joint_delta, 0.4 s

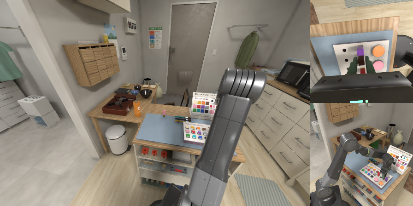R joints -4 40 76 0 64 70, 605 -24 85, -1 0 -100, -91 -41 0, 23. Torso joints 335. Base. Camera -95 52 639, 69 50 -52, 58 -81 0

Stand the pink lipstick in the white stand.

R499496498498505502509 B500500500
